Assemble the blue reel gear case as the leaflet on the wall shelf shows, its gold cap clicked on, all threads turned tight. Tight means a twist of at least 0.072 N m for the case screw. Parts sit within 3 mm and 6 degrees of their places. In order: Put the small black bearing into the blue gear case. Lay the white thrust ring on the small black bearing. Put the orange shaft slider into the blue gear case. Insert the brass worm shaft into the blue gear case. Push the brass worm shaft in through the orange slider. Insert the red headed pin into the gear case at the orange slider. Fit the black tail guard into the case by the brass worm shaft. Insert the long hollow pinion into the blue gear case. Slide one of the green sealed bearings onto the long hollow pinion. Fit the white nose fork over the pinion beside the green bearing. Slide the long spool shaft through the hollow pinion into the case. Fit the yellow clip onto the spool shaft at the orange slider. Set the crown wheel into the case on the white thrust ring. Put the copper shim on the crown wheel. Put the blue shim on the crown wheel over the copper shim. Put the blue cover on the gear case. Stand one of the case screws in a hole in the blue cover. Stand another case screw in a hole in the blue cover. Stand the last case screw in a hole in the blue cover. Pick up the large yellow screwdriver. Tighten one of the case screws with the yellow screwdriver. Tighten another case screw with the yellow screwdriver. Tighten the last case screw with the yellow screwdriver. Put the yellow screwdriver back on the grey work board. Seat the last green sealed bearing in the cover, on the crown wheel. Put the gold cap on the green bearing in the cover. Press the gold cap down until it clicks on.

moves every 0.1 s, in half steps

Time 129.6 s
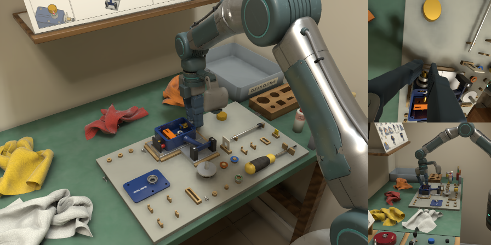C537 R509663459509598485549482415016e540551395

R498498495
R498498495
R496496495500500500497
R497496496500500500496
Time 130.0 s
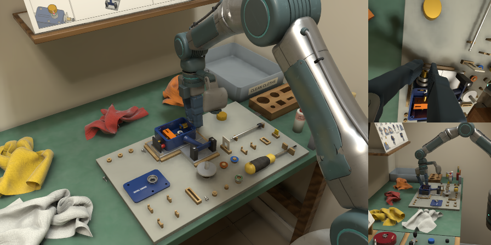C537 R509663458509598484549482415016e540550395

R497498496502500501509
R499498497500500500500
hold
hold
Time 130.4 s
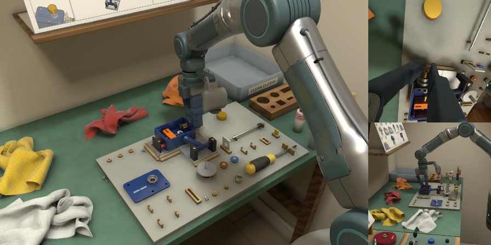C537 R509663458509598484549482415015e540551395

hold
hold
hold
R500498496
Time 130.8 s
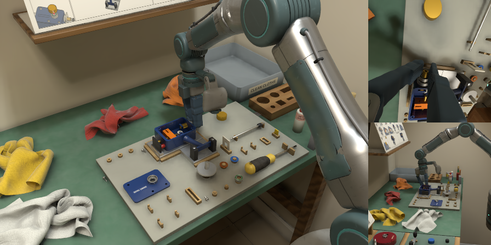C537 R509663458509598484549482415015e540551395

hold
R500496496
hold
R497496496
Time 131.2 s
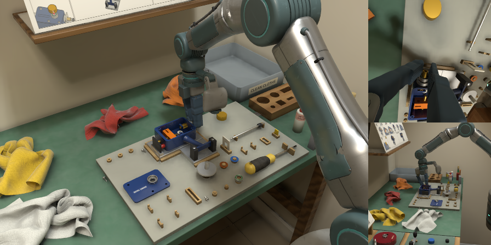C537 R509663458509598485549482415016e540550395

R496496495
hold
R497494494
hold
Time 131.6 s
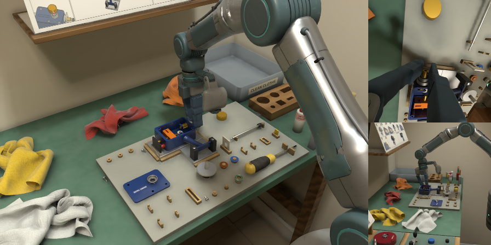C537 R509663458509598485549482415016e540550395

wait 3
R497498496
hold
R496498495
R494498494
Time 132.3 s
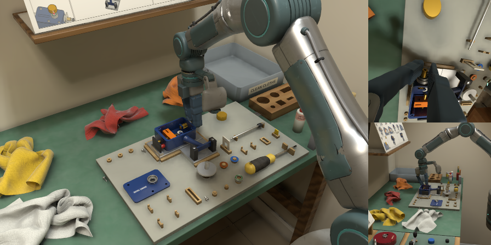C537 R508663458509598485549482415015e539550394

hold
R492498493
R493498492
R493498492
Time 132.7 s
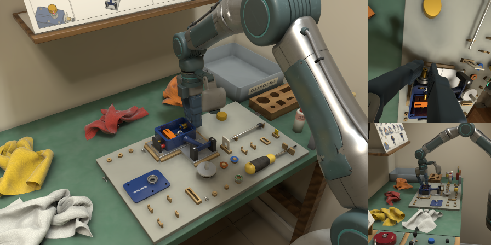C537 R508663457509598485549482415015e539550394

R491498491
R491498491
R490498490
hold
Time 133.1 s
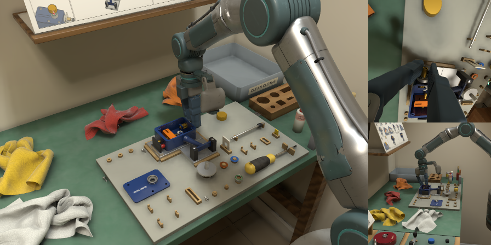C537 R507663457509598485549482414016e539550394

R491498491
R491500491
R490500490
R488500489499498502500
R499498497500500500500
hold
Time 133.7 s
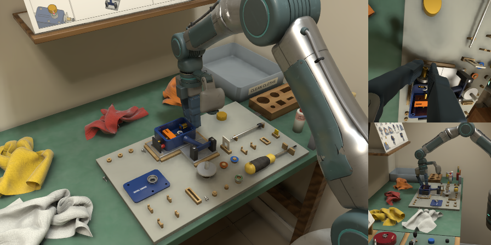C537 R507663457509598485548482414016e539550394

hold
R497498496499498502500
hold
hold
R501498498
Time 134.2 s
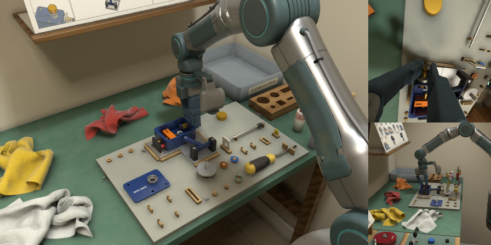C537 R507663457509598485549482415015e539550394

R504498500
R510496503
R514490508
R514480508
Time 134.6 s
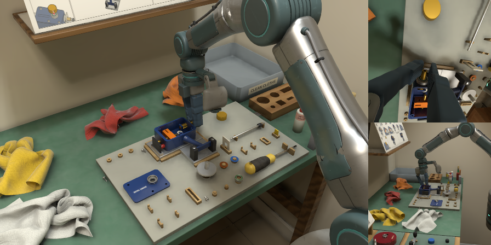C537 R509662458509598485549482415015e540550394

R511474504
R506476501
R503482499
R501488498
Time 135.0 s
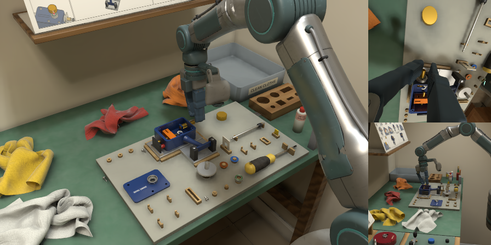C537 R510658459509598485549482415015e541549394

hold
hold
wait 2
R504492493502498501506
R512486486504498502516
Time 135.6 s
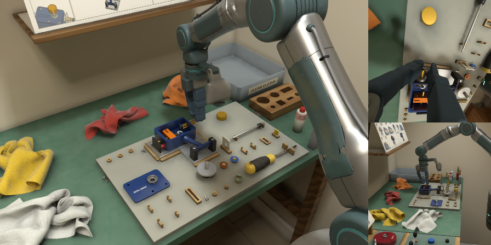C537 R511658459509598485549482415015e542548393

R531482465508498502500
R549484445511496501510
R567486427515494502500
R572492420517492503500
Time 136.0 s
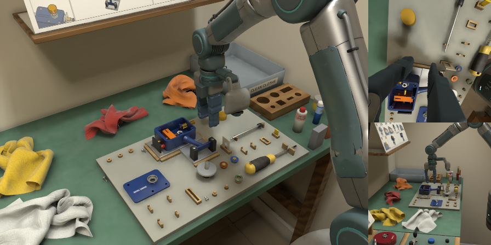C537 R522655447507600495553492415037e548535383

R570496423517492503500
R561502432513494501500
R542506454507496500500
R522508474503498499500
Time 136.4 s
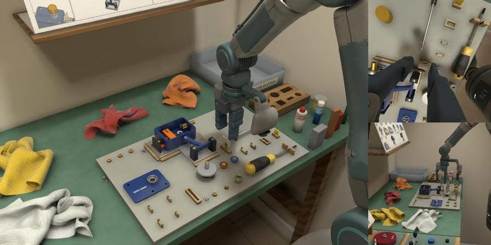C537 R533656435505600504556500417037e556525370

hold
hold
R499496497500500500500
hold
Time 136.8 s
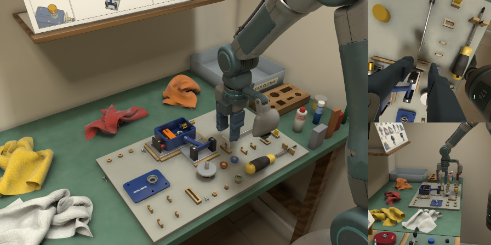C537 R534656435505600504556500417037e556525370

hold
hold
R499502497503500495500
R498508496506500492500
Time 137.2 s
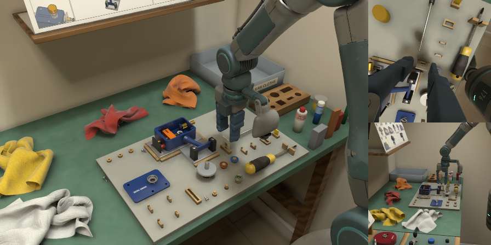C537 R534657434508600505556500417037e556525369

R497516498507498490500
R498522499506498492500
R500522500503500495500
R500516500
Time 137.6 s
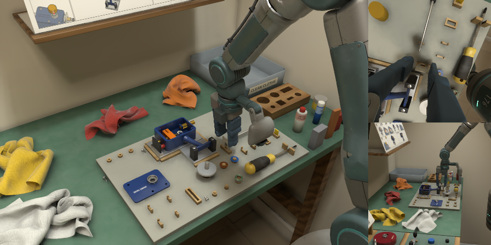C537 R533661435512599508557500418037e553526371

R503508499
R501502498
hold
R498496499500500500490
hold
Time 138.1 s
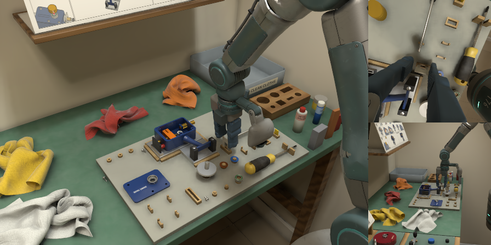C537 R533662435512599508557500418037e552527372

hold
hold
R501498498
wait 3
R499494497
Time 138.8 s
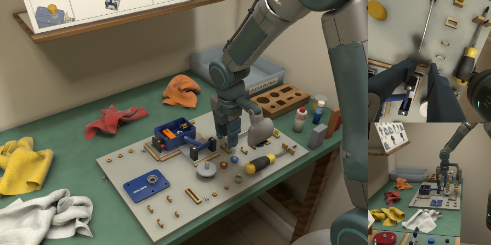C537 R533662435512599508557500418029e552527372

R499490497
R497480498
R493470500
R479464512499500502500
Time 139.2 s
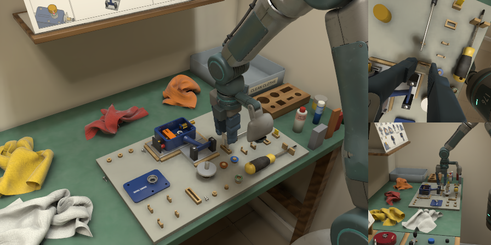C537 R532658435512599508557500418029e553526370

R465462529497500505500
R445462547494500508500
R434464557493500510500
R428466562492500512500
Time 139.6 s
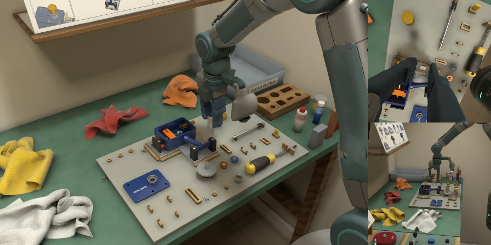C537 R520651446507600503557499418029e550529374

R429470561494500513500
R439482550496500509500
R455498537497500508500
R475508519
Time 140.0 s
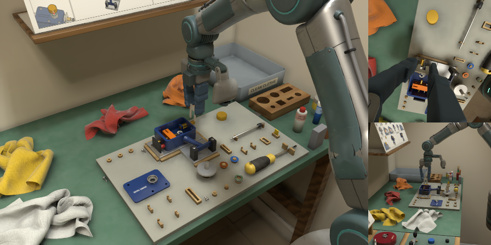C537 R509648456501600499557499418029e546535382

R491510506
R498506499
hold
hold
hold
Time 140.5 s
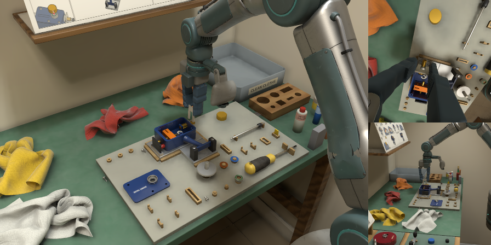C537 R508650457500600500557500418029e545537383

hold
R499498497
R498500496
R498504496
R496508495
R498512496
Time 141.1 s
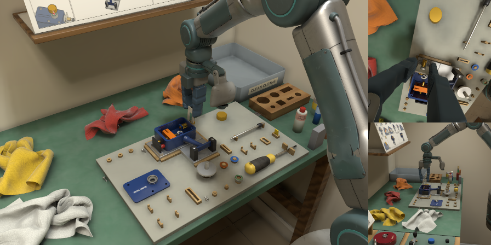C537 R508651456500600500557500418029e545537383

R498514496
R499516497
R499514497
R499514497
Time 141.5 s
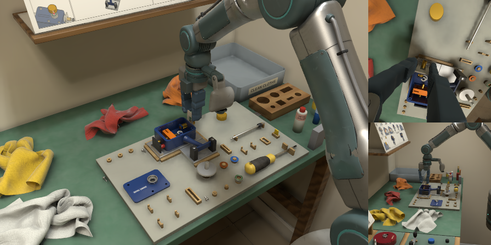C537 R507655456500600500557500418029e544539385

R499510497
R501508498
R501502498
R501500498
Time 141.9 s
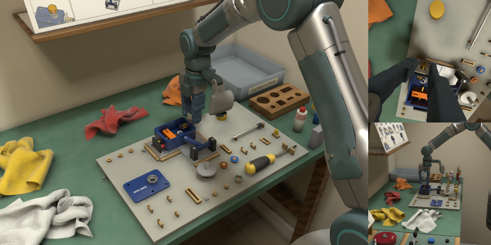C537 R507657456500600500557500418029e544539385

hold
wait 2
R499500497
R499502497
R501502498
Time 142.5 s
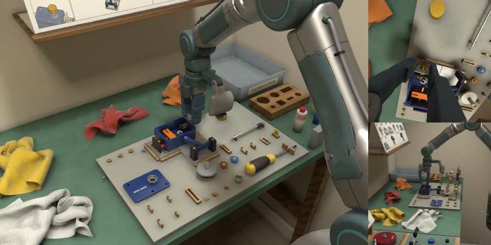C537 R507658456500600500557500418029e543540386

R501502498
hold
R501502498
R501502498
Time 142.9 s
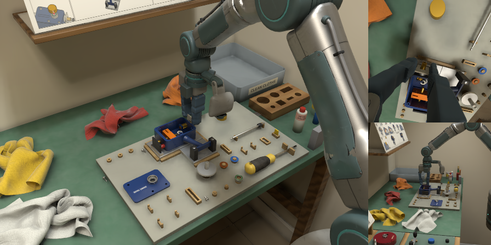C537 R507658456500600500557500418029e543540386

R501502498
R499502497
R501502496
R501502498
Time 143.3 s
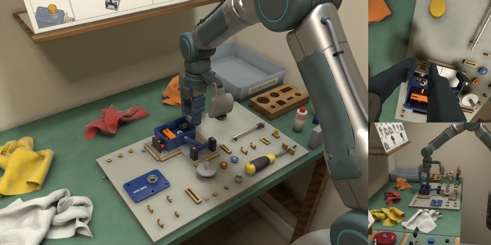C537 R507659456500600500557500418029e543540386

R501498498
hold
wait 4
R501498498500500500506
hold
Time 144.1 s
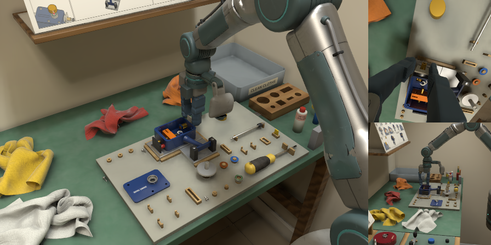C537 R507659456500600500557500418036e543540386

hold
R499496497
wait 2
R502494497
R502486497
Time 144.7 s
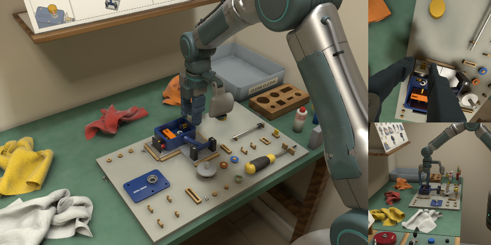C537 R508659456500600500557500418035e543540386

R501476496
R499468497
R499468497
R501476498
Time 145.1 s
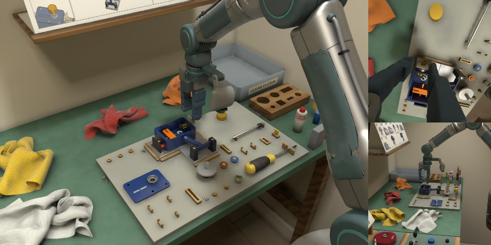C537 R507653456500600500557500418035e544538384

R501486498
hold
R499496497
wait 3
R513496499498500499495
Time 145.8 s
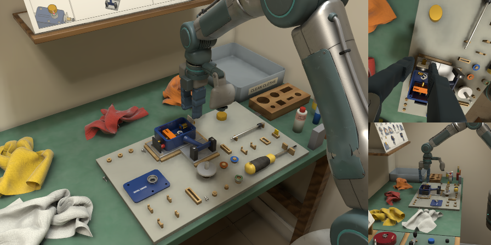C537 R507652456500600500557500418035e545537384

R529498500497500498490
R558504504495500497500
R587510504492500494487
R609516507488500492500
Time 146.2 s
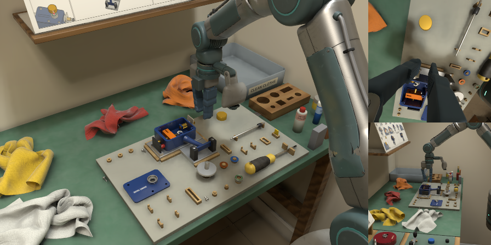C537 R519653457503600496557495418020e549537385

R618520508487500491500
R623524508487500491500
R620522508488500489500
R611522507489500491500
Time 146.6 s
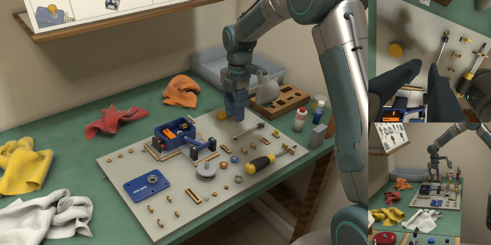C537 R544658459508599486556484419020e558540392

R598522505491500492500
R568520502494500494500
R538514501496500495500
hold
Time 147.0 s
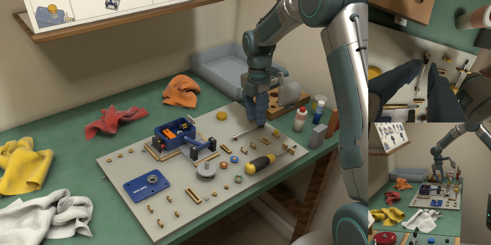C537 R559663460512597481555477420020e564544396

hold
R499496497
hold
hold
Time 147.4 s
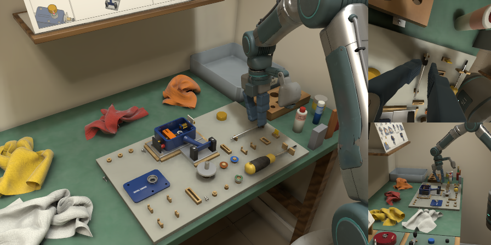C537 R559663460512597481555477420020e564544396

R501502498
R501508498
R501516498
R501522498
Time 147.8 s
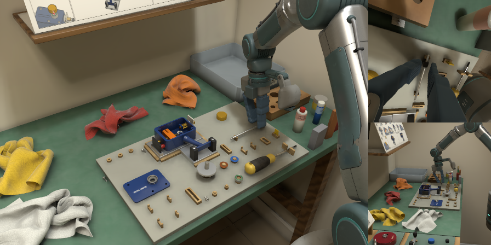C537 R559666460513597481555477420020e563545397

R500522500
R500516500
R500506500
hold
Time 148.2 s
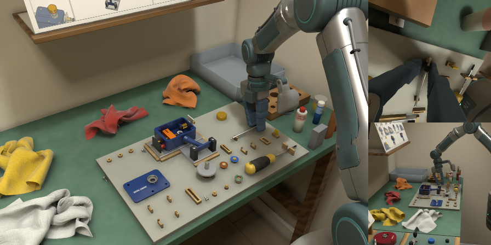C537 R559669461513597481555477420020e563547399

R498498499
R498498499503500499489
hold
R499496497500500500500
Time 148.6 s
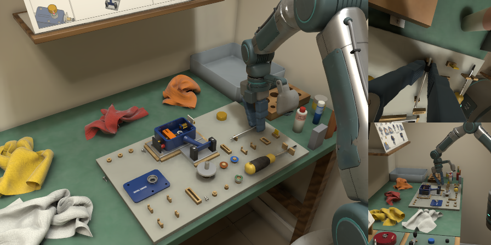C537 R559669461513597482555478420012e563547399

hold
hold
R501498498500500500496
hold
